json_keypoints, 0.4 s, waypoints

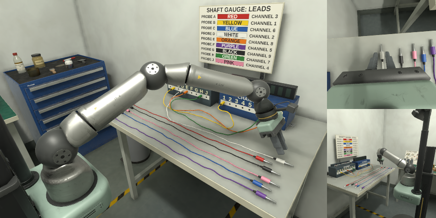R 606 -469 61, 1 -50 -86, -100 -2 0, 22. Base. Camera -68 -597 557, 60 64 -47, 70 -71 -7
{"arm": {"points": [605.4, -409.1, 164.4, 627.1, -469.0, 60.6, 585.1, -469.7, 60.7]}, "base": [0.0, 0.0, 0.000]}

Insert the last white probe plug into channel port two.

{"arm": {"points": [605.1, -408.4, 119.1, 627.1, -468.4, 15.4, 585.0, -469.2, 15.5]}, "base": [0.1, 0.0, 0.000]}
